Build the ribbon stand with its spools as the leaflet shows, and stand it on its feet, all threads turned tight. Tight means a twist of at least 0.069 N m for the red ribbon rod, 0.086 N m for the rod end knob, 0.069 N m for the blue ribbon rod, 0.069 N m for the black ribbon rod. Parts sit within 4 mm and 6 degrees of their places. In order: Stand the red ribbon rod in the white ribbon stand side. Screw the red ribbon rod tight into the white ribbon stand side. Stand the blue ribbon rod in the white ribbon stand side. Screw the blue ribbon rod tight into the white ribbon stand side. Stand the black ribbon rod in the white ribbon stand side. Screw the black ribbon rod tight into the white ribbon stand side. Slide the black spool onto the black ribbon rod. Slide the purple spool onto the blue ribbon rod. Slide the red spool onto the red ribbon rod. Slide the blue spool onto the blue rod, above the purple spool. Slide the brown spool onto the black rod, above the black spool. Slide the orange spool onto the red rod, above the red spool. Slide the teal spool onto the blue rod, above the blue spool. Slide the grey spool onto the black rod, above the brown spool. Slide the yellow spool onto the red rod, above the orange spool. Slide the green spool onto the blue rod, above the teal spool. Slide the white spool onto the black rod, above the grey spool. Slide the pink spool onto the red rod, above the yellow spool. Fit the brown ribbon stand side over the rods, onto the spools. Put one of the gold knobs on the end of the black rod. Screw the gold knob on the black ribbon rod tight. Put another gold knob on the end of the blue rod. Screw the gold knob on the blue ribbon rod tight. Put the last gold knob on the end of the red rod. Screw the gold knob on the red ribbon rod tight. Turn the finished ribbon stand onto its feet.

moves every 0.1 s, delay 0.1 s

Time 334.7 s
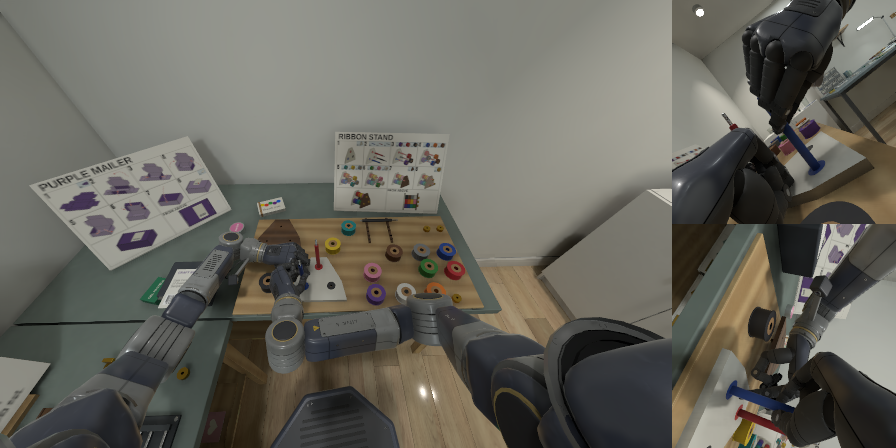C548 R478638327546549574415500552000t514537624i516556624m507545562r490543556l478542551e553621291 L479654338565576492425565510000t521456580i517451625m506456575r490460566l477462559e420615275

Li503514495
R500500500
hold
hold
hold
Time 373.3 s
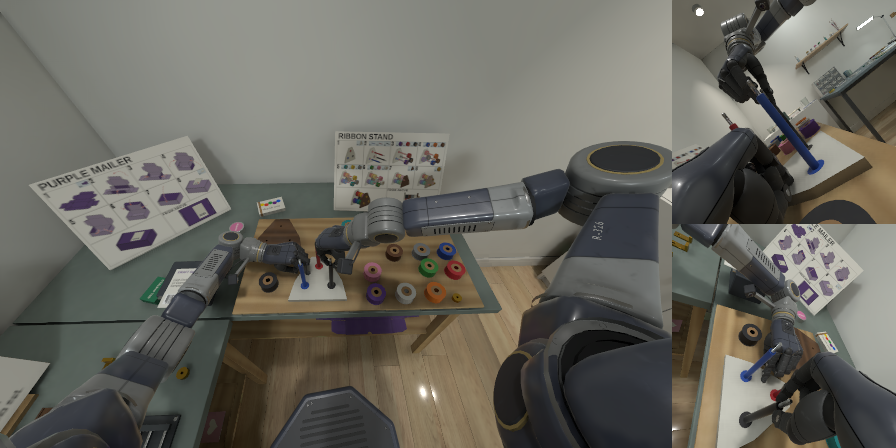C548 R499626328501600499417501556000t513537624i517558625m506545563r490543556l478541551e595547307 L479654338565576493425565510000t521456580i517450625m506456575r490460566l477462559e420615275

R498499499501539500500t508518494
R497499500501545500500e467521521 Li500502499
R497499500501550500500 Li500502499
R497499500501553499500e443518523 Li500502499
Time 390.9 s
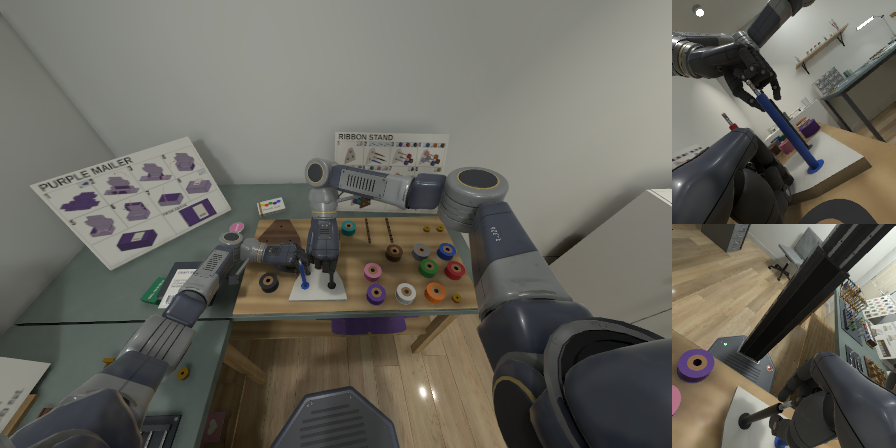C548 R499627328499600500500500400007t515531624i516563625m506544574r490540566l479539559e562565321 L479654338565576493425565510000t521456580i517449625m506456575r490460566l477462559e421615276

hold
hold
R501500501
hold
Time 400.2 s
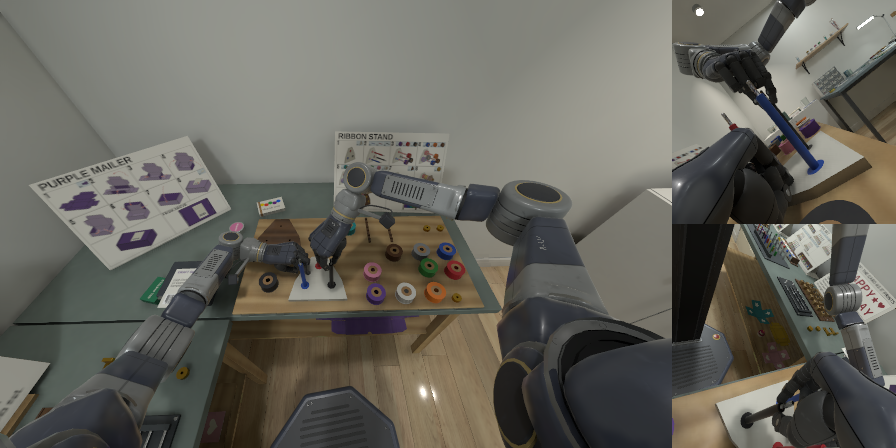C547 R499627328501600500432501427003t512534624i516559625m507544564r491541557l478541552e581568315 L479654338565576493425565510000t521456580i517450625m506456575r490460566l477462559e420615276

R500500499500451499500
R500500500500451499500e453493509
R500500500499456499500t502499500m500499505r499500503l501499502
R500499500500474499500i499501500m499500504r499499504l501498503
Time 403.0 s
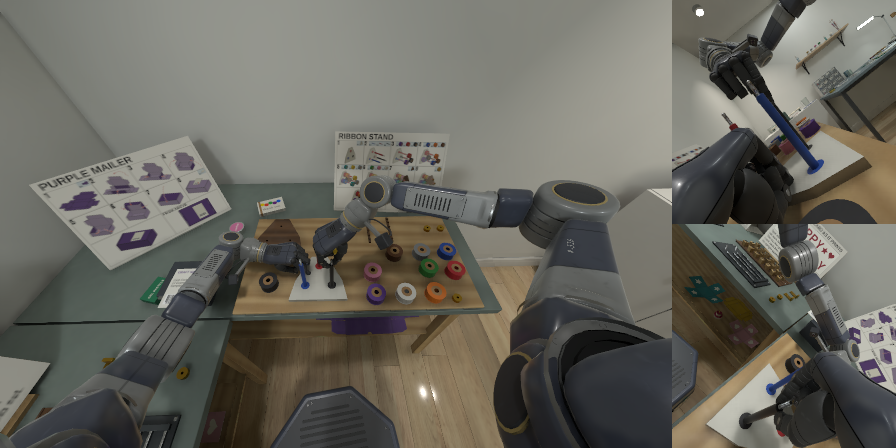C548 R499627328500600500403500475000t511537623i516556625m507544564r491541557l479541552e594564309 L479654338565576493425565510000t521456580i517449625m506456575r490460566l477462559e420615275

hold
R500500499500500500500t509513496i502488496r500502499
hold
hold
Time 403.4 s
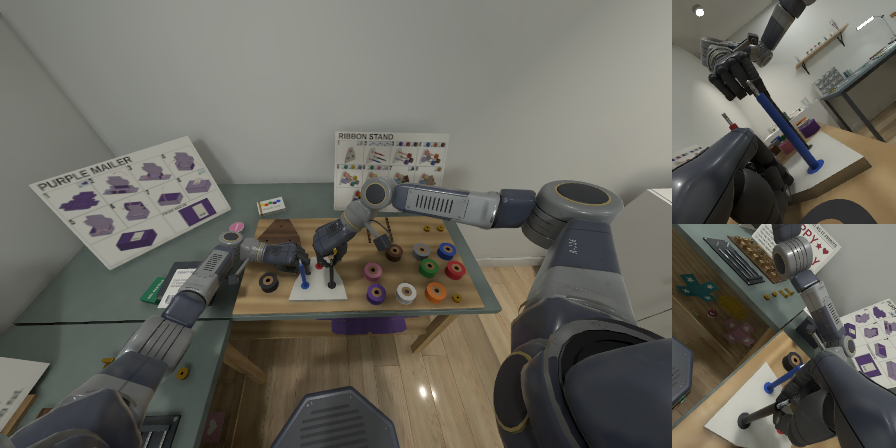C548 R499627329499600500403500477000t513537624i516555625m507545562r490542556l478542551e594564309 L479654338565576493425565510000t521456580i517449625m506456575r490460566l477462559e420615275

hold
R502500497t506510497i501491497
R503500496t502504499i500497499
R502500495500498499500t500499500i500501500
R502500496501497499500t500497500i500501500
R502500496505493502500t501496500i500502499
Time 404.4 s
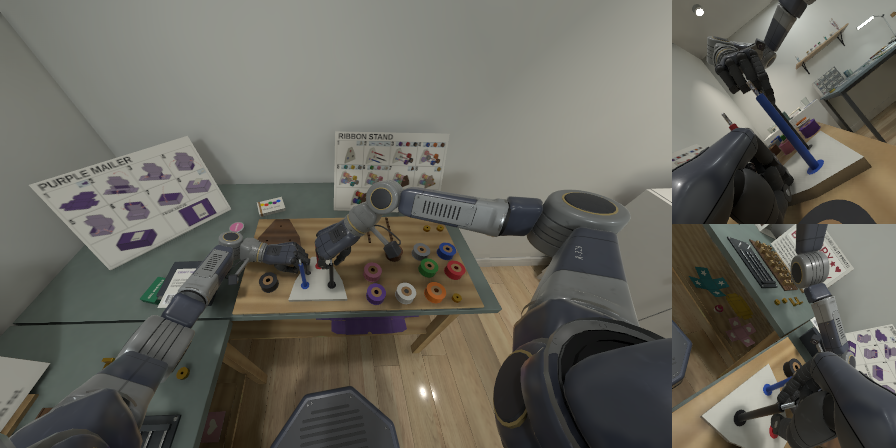C548 R500627328494599511407498464005t513532624i516560625m507545562r490543556l478542551e598568306 L479654338565576493425565510000t521456580i517449625m506456575r490460566l477462559e420615275

R505503497524475515500m499499507r500499503l500499503
R505508498522474518500m499500505r500498504l501498503
R505514500519473521500i500499500m499500505
R504518502517473522500m500500502l501499503e496550472
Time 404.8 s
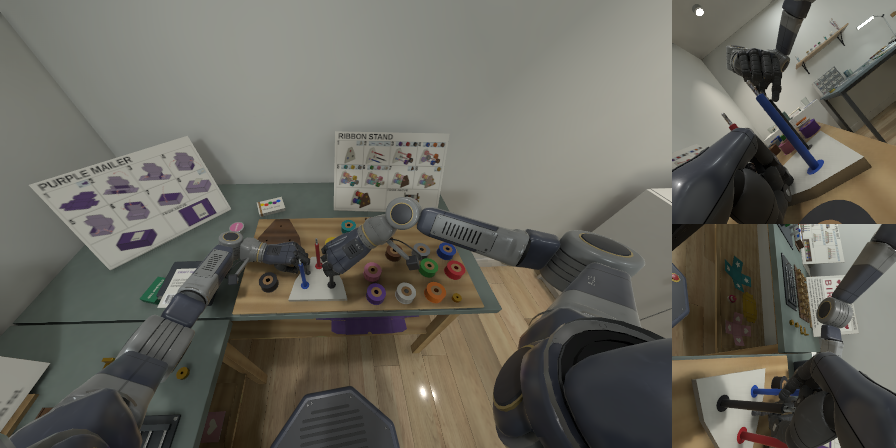C547 R500628327458582538431498428010t514529624i515565625m506543571r490540562l478539556e606583294 L479654338565576493425565510000t521456580i517449625m506456575r490460566l477462559e420615276

R503520502515473521500m500500502r500500502e488540482
R503521502511477517500e484529493
R502519502507484512500r500501501l500501501e486519499
R500511500503496506500r500501501e495511494
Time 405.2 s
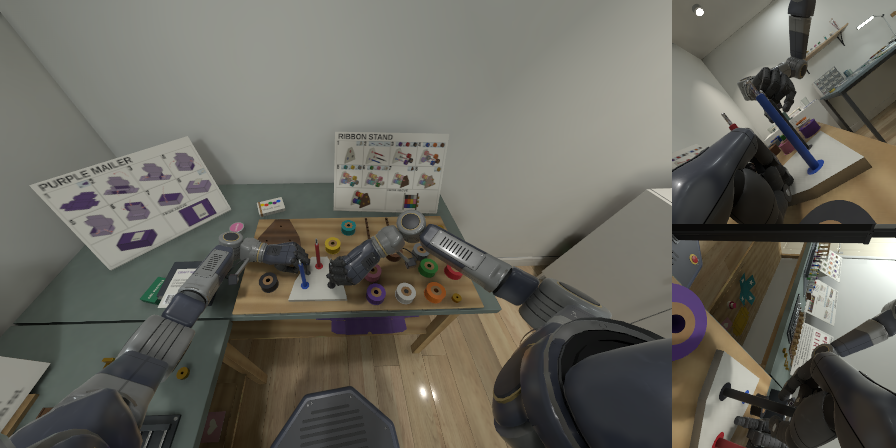C547 R501635328423556530463500407010t514529624i515565625m506543573r490539565l479538559e602602285 L479654338565576493425565510000t521456580i517449625m506456575r490460566l477462559e420615276

R499504498501507502500e504507487
R500500498500507500500e505504490
hold
R500500501
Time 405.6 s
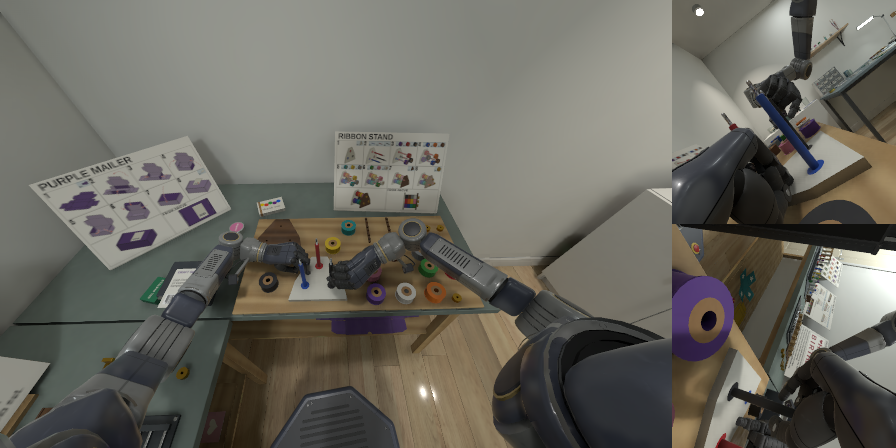C547 R501638328420550533462500408010t514529624i515565625m506543574r490540566l479539559e601605281 L479654338565576493425565510000t521456580i517449625m506456575r490460566l477462559e420615276

Li501504498
hold
hold
R499500499500503500500t500503500i500496500
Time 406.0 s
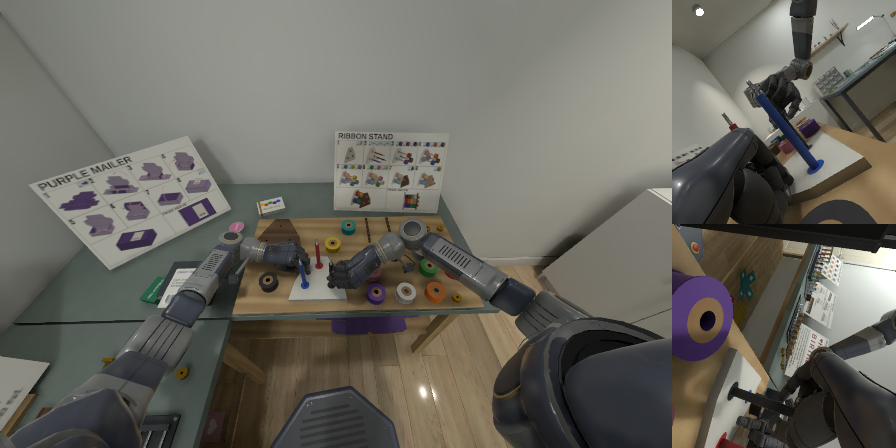C547 R501638328420550533462500408010t514529624i515565625m506543574r490540566l479539559e601605281 L479654338565576493425565510000t521456580i517449625m506456575r490460566l477462559e420615276

R498500499500505500500
Ri500496500
R499500500500501500500t501503500i501496500
R500500500500501500500i500496500
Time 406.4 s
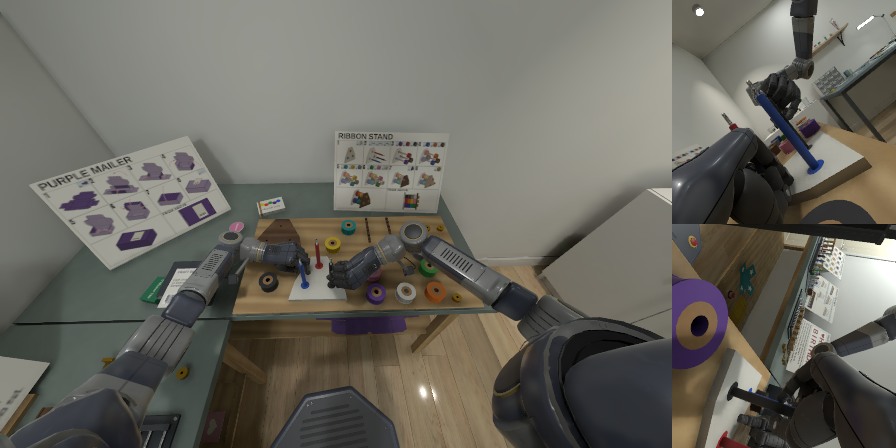C547 R500638328422550537457500410005t515532624i515561625m506543574r490540566l479539559e602606280 L479654338565576493425565510000t521456580i517449625m506456575r490460566l477462559e420615276

Ri500495500
Rt500503501i500501500
R500500500500501500500
Rt500505498i501491497 Li500504498
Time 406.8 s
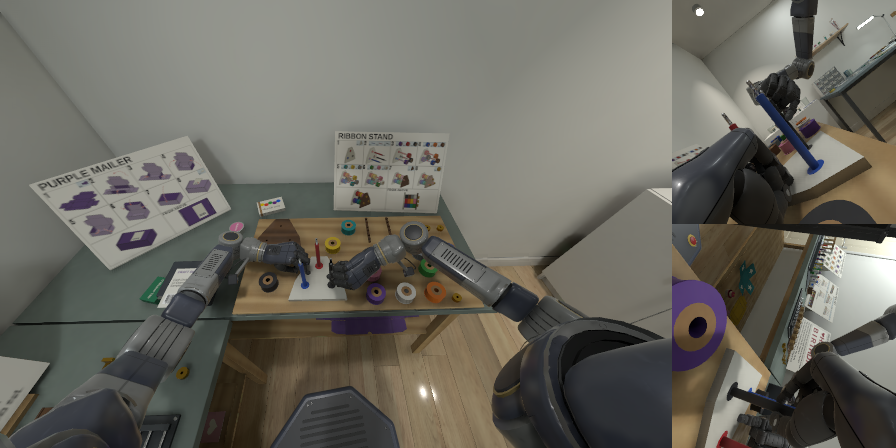C547 R500637328422550538457500410002t515534624i516559626m506543574r490540566l479539559e602606279 L479654338565576493425565510000t521456580i517449625m506456575r490460566l477462559e420615276

Rt502520491i504474489m500500498r500500498l500500498
Rt504534481i508461478m500500497r500500497l501500497
R500500500501501500500t506539478i509460474m500500497
Rm500500497r500500497l501501497
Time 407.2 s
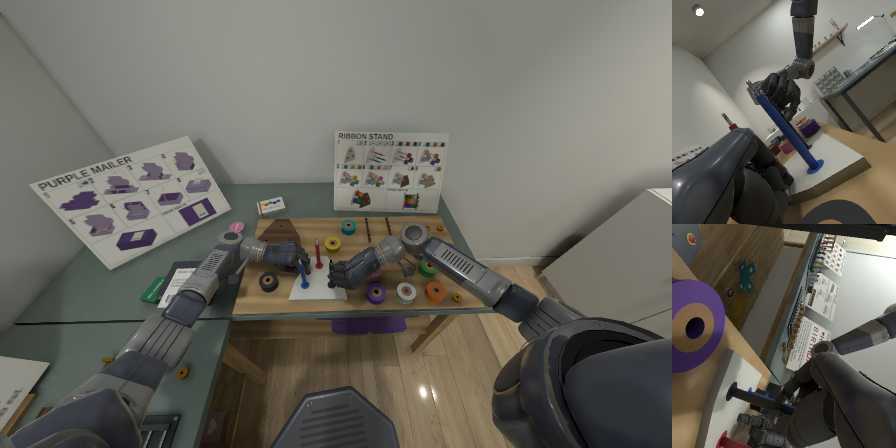C547 R500637328422550538456500410000t516536623i517556625m506544572r490540564l479539557e602606279 L479654338565576493425565510000t521456580i517449625m506456575r490460566l477462559e420615276

R500500500500502500500m500500497r500500497
R499500500500506500500m500500497l500500498
R499500499500510500500m500500497r500500497l500500498
R499500499500512500500e506502485
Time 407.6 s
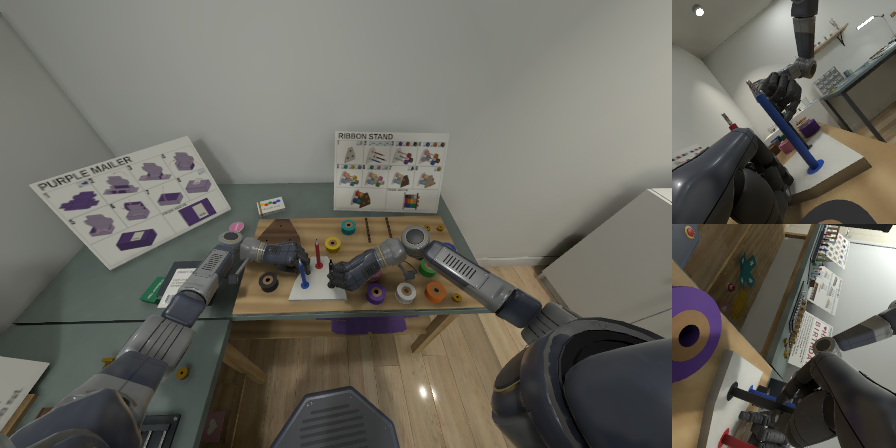C547 R500638327425550543450500413000t515536623i516556625m506544568r490540561l479540555e603607277 L479654338565576493425565510000t521456580i517449625m506456575r490460566l477462559e420615276

R499500499500512500500i509461475m500500497r500501497l500501498
R499500499500512500500
R499500498500513500500
R499500499500513500500m500501497r499501498l500501499
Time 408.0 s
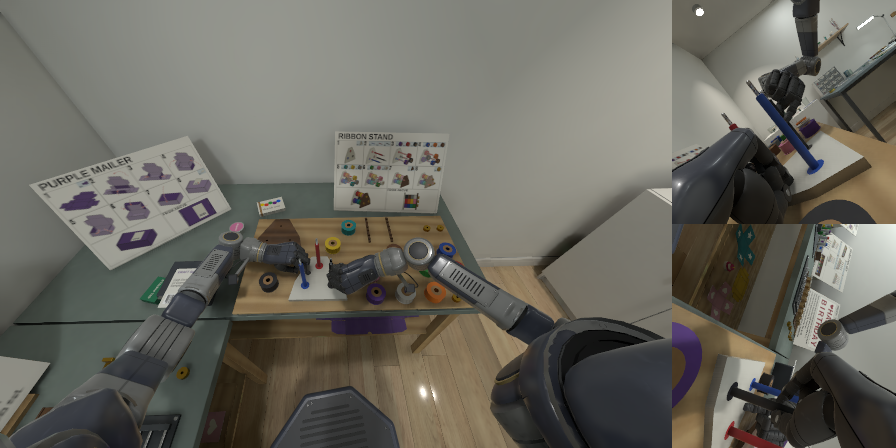C547 R500638327434550556435500424000t515536623i516556625m506544565r490541558l479540552e605608270 L479654338565576493425565510000t521456580i517449625m506456575r490460566l477462559e420615276

R499500499500512500500
R499500499501512500500e506496492
R499500499501512500500
R500500499500508500500r500502499l500501499
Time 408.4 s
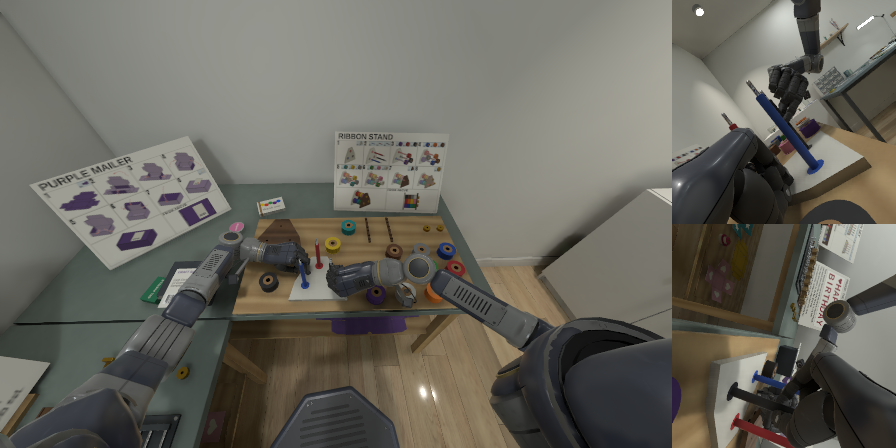C547 R500638327446550568422500437000t514536623i516556625m506545563r490542556l478541551e607608265 L479654338565576493425565510000t521456580i517449625m506456575r490460566l477462559e420615276

hold
hold
R500500500500506499500
R499500500500511499500
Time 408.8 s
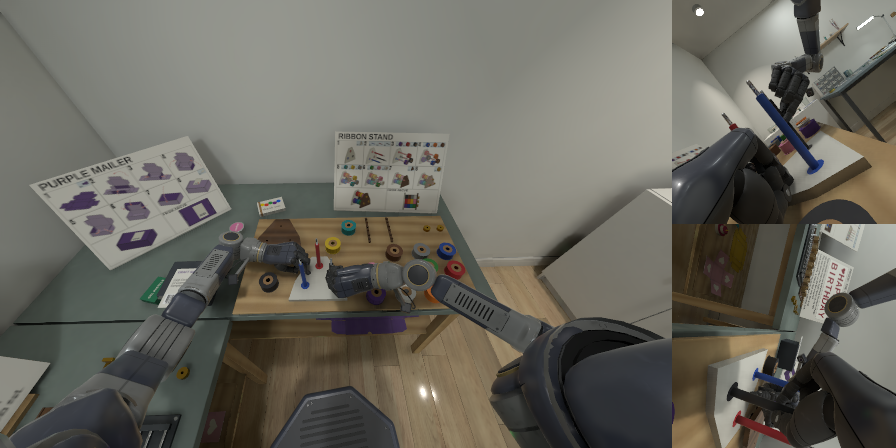C547 R500638327449550570419500441000t514536623i516556625m506545563r490543556l478542551e608608264 L479654338565576493425565510000t521456580i517449625m506456575r490460566l477462559e420615276

R498500499501513500500
R498500499501513500500
R498500499500513500500
R498500500500512500500t508539477i509463476
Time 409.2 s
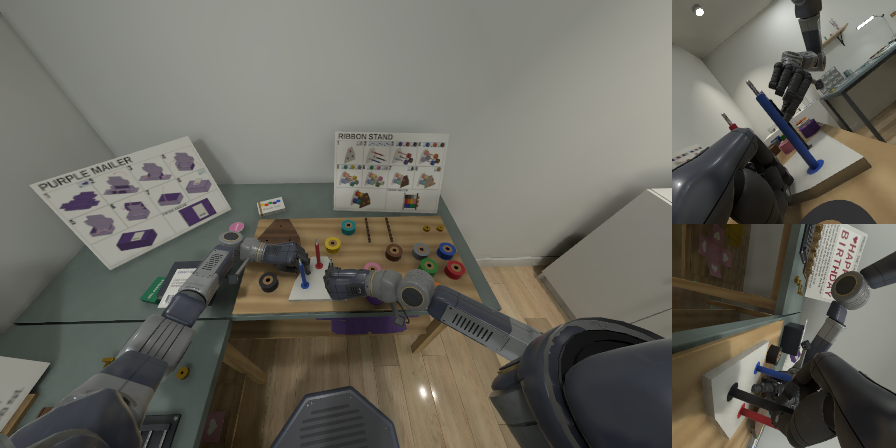C547 R499638327464550579409501458000t514536624i516555625m506545563r490543556l478542551e607609261 L479654339565576493425565510000t521456580i517449625m506456575r490460566l477462559e420614276

R499500502501508500500
hold
R500500502
hold
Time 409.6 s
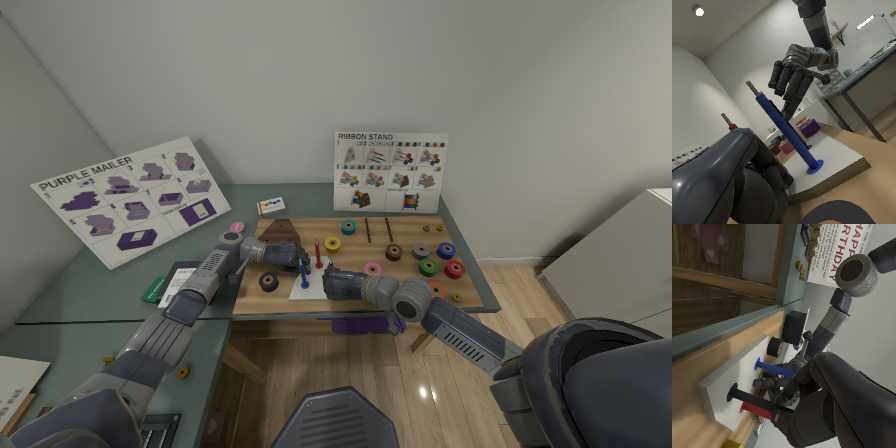C547 R499638327471550582406500467000t515536623i516555625m506545563r490543556l478542551e601618252 L479654339565576493425565510000t521456580i517449625m506456575r490460566l477462559e420614276

Rt502531482
R498500502500500500500t503532481
R499500500
hold
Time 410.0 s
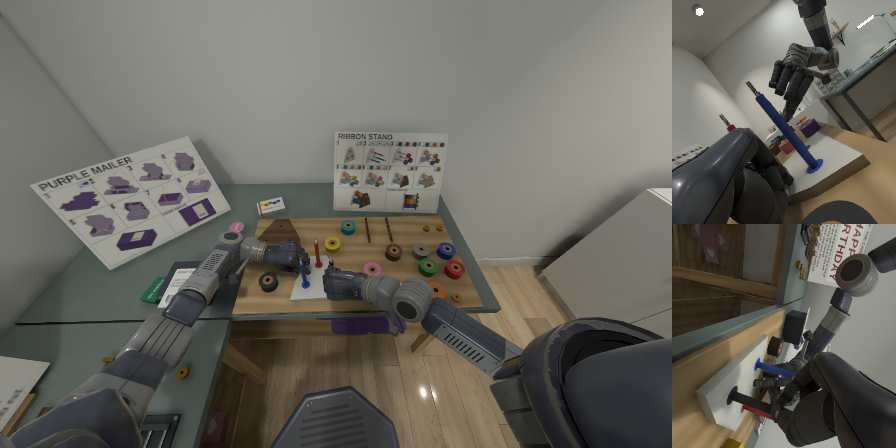C547 R500638327472550582405500467000t518541622i517550623m506545563r490543556l478542551e600618251 L479654339565576493425565510000t521456580i517449625m506456575r490460566l477462559e420614276

Li501505498
hold
R500500500500500500500
hold
Rt503531481
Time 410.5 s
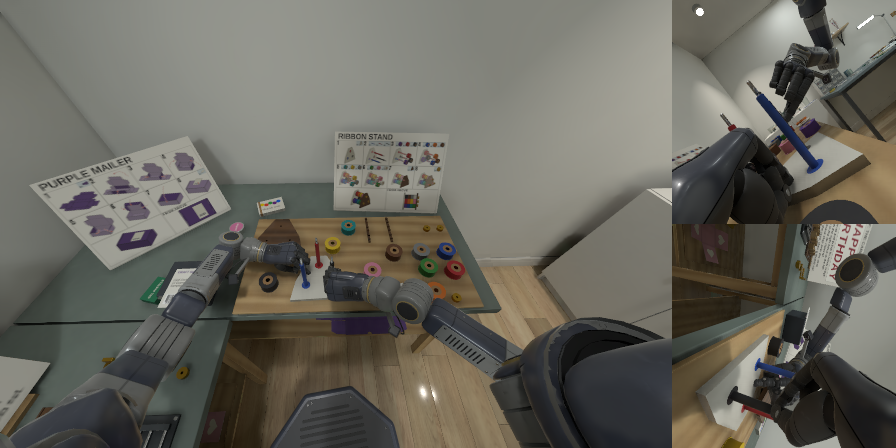C547 R500638326472550582405500468000t518541622i517550623m506545563r490543556l478542551e601618250 L479654339565576493425565510000t521456580i517449625m506456575r490460566l477462559e420614276

Ri508469478
R500500500500500500500t503531480
Rt503530480i508470478
Li501506498
Rt503529480
Rt502529482i507472479
R499500501t501523486i505479485m500500502r500499501l500499501
R498499502t499505497i501498498m500499505r500498505l501499503
R498499502t497488502i498515504m500499509r500499506l501497506 Li501506497
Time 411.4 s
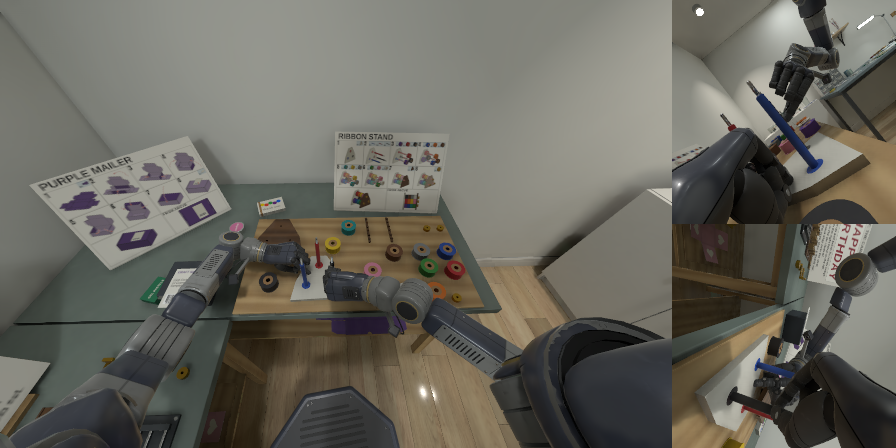C547 R500638327472550582405500468000t518539620i517550622m506545564r490543556l478542551e601618251 L479654339565576493425565510000t521456580i517449625m506456575r490460566l477462559e420615276

R498499502501499500500t497485503i498519505m500499505r500498508
Rt496484504i497519505l500499503
Ri499508501m500500502l500500502
R501501500499495500500t499499501r500500502 Li501507497
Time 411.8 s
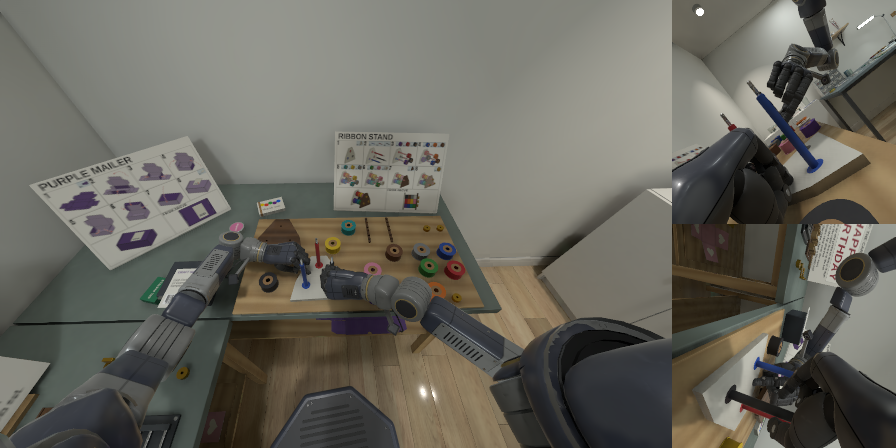C548 R499638327472549582406500467017t515525623i515569627m506544570r490540565l478539557e600618251 L479654339565576493425565510000t521456580i517449625m506456575r490460566l477462559e420614276

R503501501499489500500t500503500l501499502
R504501503500486500500m500500502l500500502e528459542 Li501507497
R504500504500486499500t501503500l500500502e516470530
R503499504500486499500t500502500m500500502l500500501e503491512 L501512496
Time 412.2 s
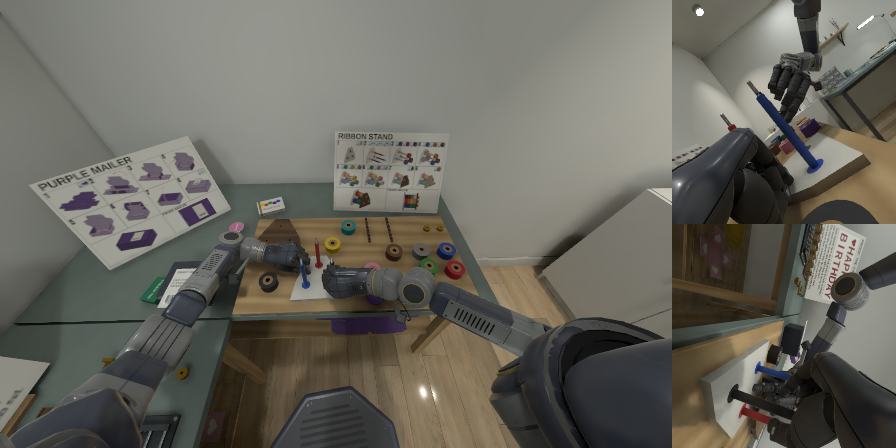C548 R500638328459550576412501452015t515526624i515569627m506544573r490540566l478539559e609606263 L479654338565576493425565510000t521456580i517449625m506456575r490460566l477462559e420614276

R502499503500485500500e493508500
R502500503500479501500
R503501503500471500500t500501500
R503500504500467500500
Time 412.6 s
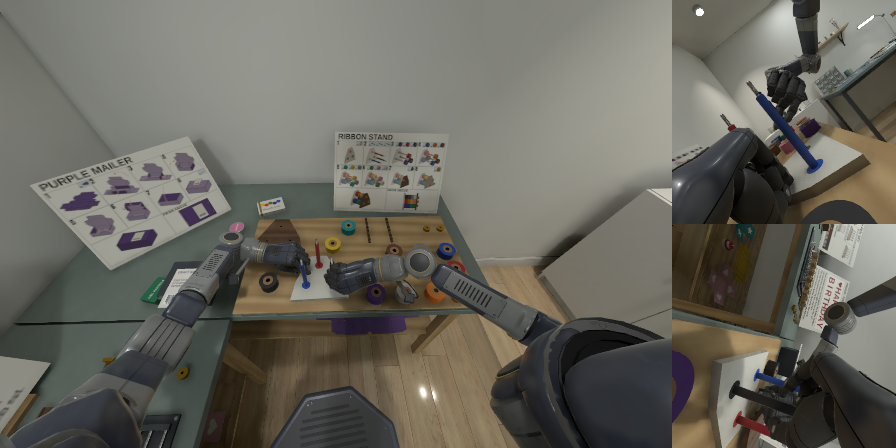C547 R501638329439551561429501429014t515528624i515570627m506544574r490540566l478539560e608606267 L479654339565576493425565510000t521456580i517449625m506456575r490460566l477462559e420615276

R502499505500467500500e483491545
R501499504500474500500e485488539
R500500502500485500500e490492524
R499500500500496500500
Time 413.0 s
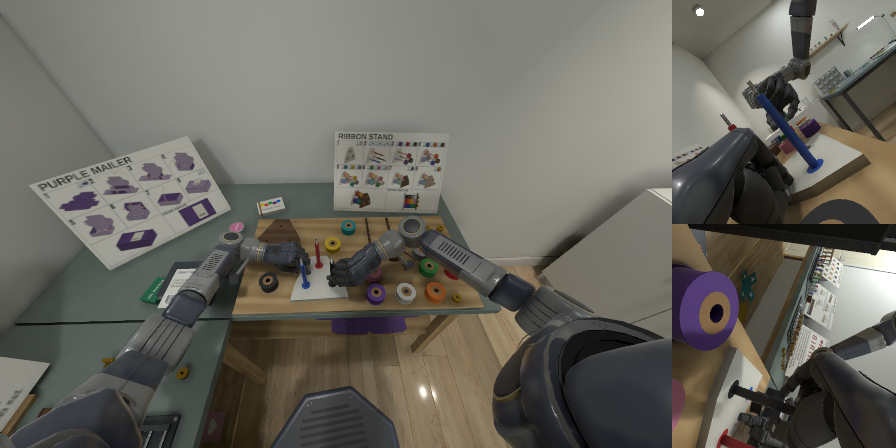C548 R501638329419550530465501406013t515529624i515570627m506544574r490540566l478539560e601604283 L479654338565576493425565510000t521456580i517449625m506456575r490460566l477462559e420615275

R499500498500505500500
R500500499500507500500 Li501507497
Li501507497
hold
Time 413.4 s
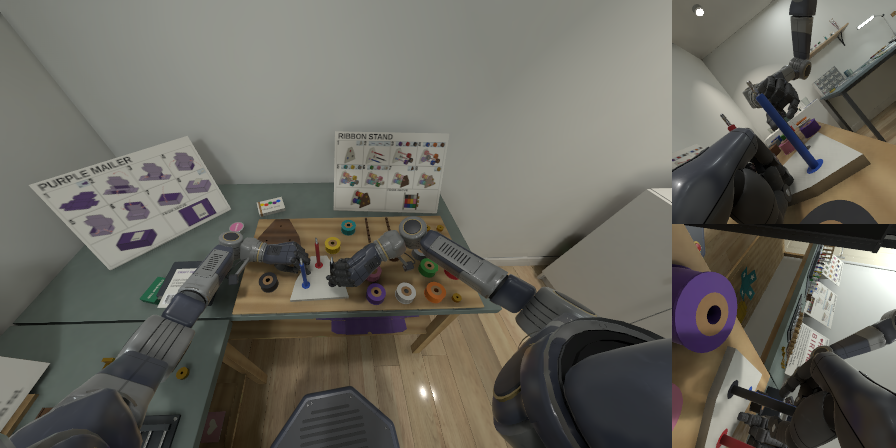C547 R501637329420550534461501408013t515529624i515570627m506544574r490540566l478539560e601604283 L479654339565576493425565510000t521456580i517449625m506456575r490460566l477462559e420615276

hold
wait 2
R499501499
hold
hold
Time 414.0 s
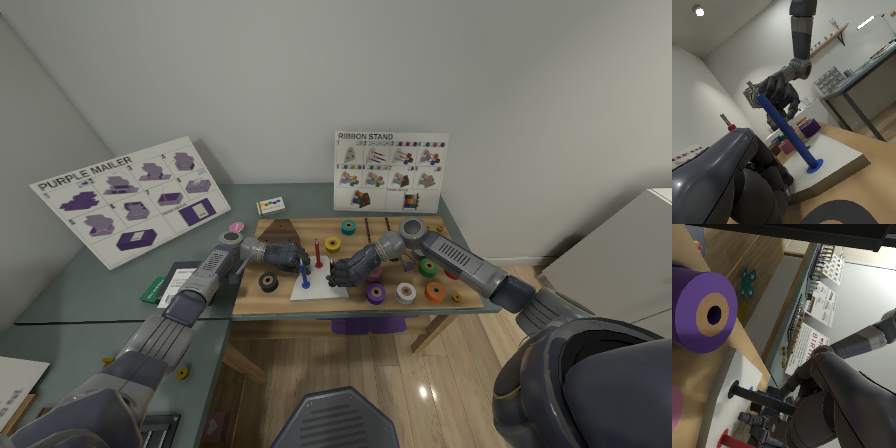C548 R501638329420550534461501408013t515529624i515570627m506544574r490540566l478539560e601604282 L479654338565576493425565510000t521456580i517449625m506456575r490460566l477462559e420615276

R500500498500502500500t500499501i500497500
R499500498500504500500t500503501i501494500 Li501507497
R499500498500504500500
Rt500505500i501494500
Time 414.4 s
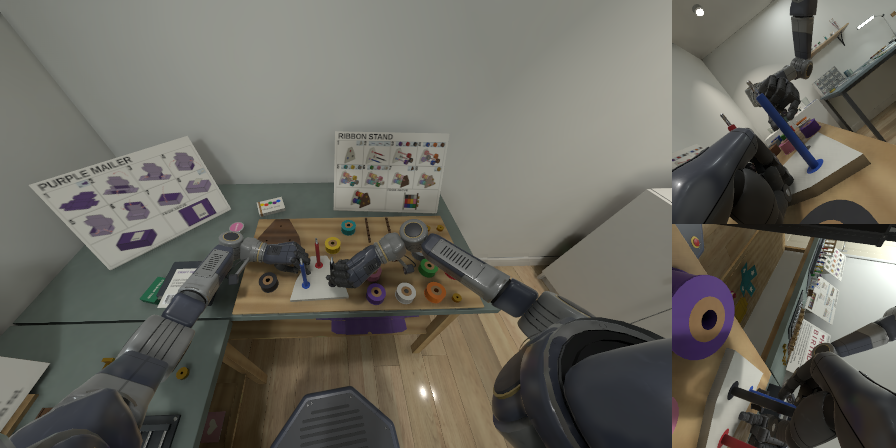C548 R501638329422550537458501409010t515529625i516566627m506544574r490540566l478539560e602605281 L479654338565576493425565510000t521456580i517449625m506456575r490460566l477462559e420615276

R500500500t500506500i500495500
Rt500506500i500494500 Li501507497
Rt500506500i500493500
R500500500500501500500t500502499
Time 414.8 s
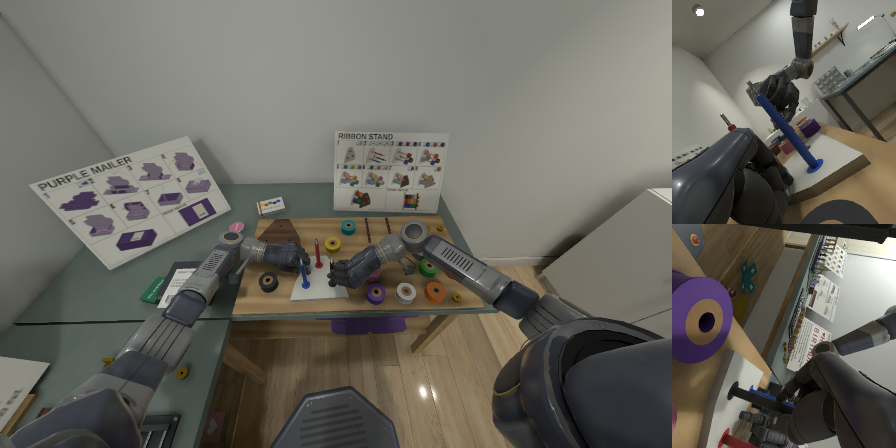C548 R501638329422550538457501410002t515535625i516560627m506544574r490540566l478539560e602605280 L479654338565576493425565510000t521456580i517449625m506456575r490460566l477462559e420615276

Rt501518493i503481492m500500498r500500498l501500499 Li501507497
Rt504533484i507466481m500500497r500500497l501500497
Rt506543475i510458471m500500497 Li501507497
R500499499500501500500m500500497r500500497l501500497 Li501507497
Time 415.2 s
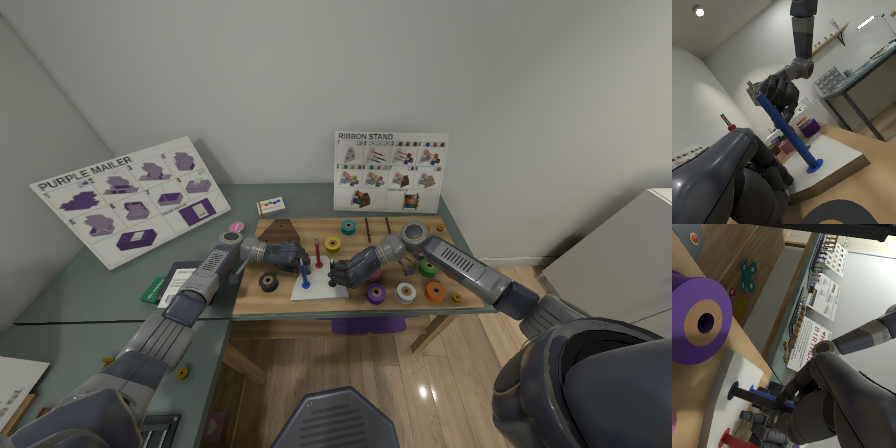C548 R501638329422550538456501410000t515536624i516557626m506544572r490540564l479539558e602605280 L479654338565576493425565510000t521456580i517449625m506456575r490460566l477462559e420615276

Rm500500497r500500497l501501497 Li501507497
R500500499500501500500m500500497 Li501507497
R500500498500505500500i510458472m500500497r500500497l500500498 Li501507497
R500500497500510500500t506540477i510457472m500500497l500500498e507501487 Li501507497
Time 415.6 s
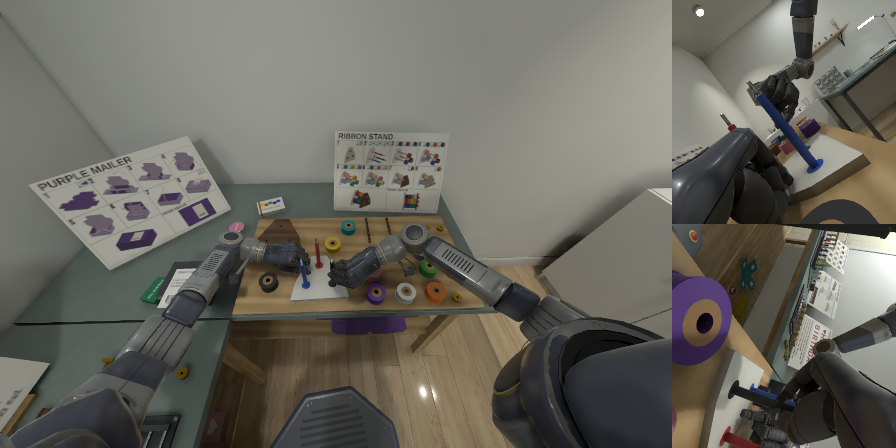C548 R501638329423550540454501411000t515538624i516558626m507544569r490540561l479540555e602606279 L479654338565576493425565510000t521456580i517449625m506456575r490460566l477462559e420615275

R499500496500512500500i510456472m500500497r500501497l500500498 Li501507497
R499499496500512500500 Li501507497
R499499496500512500500m500500497r500501498l500501499 Li501507497
R499500497500513500500 Li501507497
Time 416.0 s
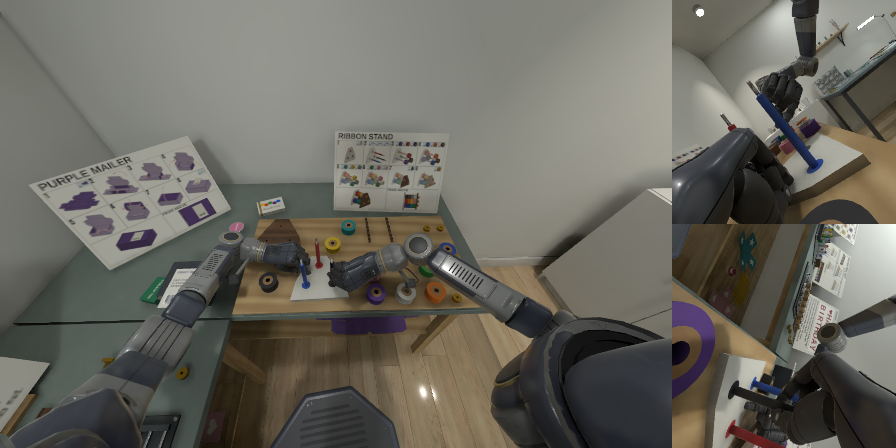C548 R501638329432550553439501421000t515538624i516557626m507544566r490541558l479540552e605607273 L479654338565576493425565510000t521456580i517449625m506456575r490460566l477462559e420615275

R499499497500513500500 Li501507497
R499499497500513500500t507540476i510457472m500501498r499501499l500501499 Li501507497
R499499496500512500500e507495492
R499499496500511500500
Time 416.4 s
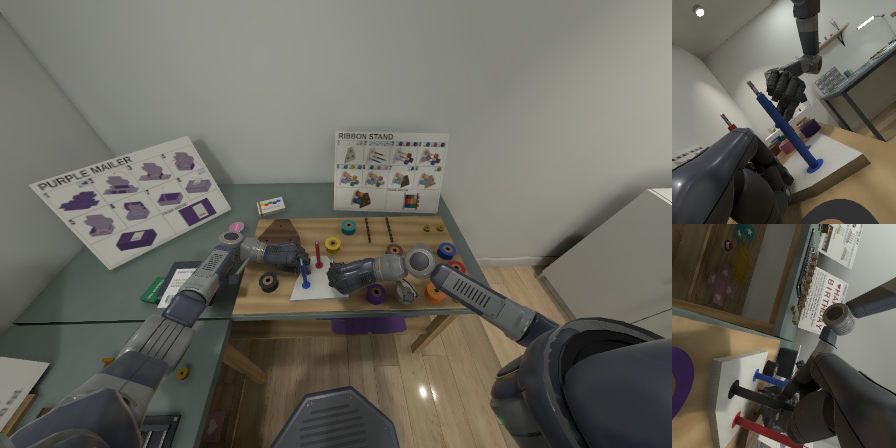C548 R500638329442550564426501432000t515538624i516557626m507544563r490541557l478541552e607608267 L479654338565576493425565510000t521456580i517449625m506456575r490460566l477462559e420615275

R500499496500507500500r500501499
hold
Rt506537478
Li501508497
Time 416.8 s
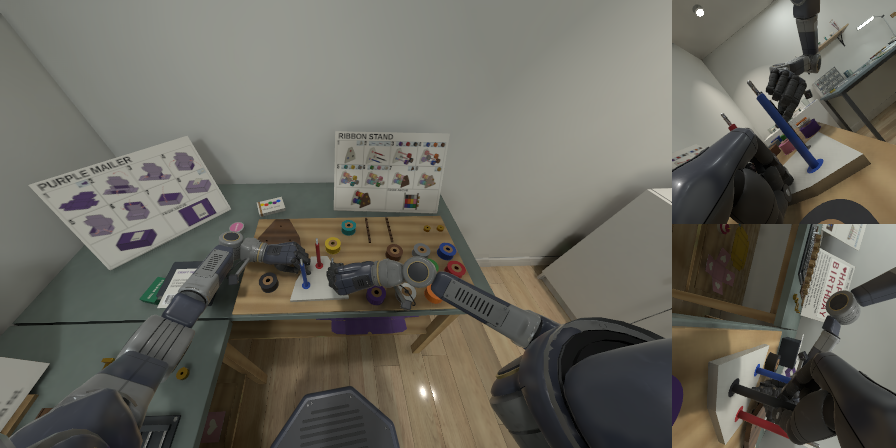C548 R500638329449550570419501441000t515540623i516557626m507545562r490543556l478541551e609606265 L480654338565576493425565510000t521456580i517449625m506456575r490460566l477462559e420615275

R500500499500500500500
hold
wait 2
R500500500
hold
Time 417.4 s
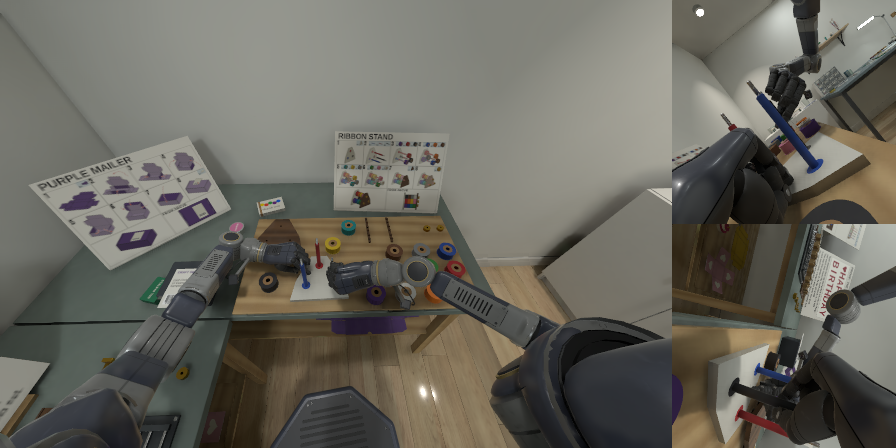C548 R500638329449550570419500441000t515540623i516557626m507545562r490543556l478541551e608606266 L479654338565576493425565510000t521456580i517449625m506456575r490460566l477462559e420615275

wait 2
Rt505533482i509459474
R501499495t502517493i504478491
R501499493499500500500t500499500i500500501
R502499494t500499500i500502500
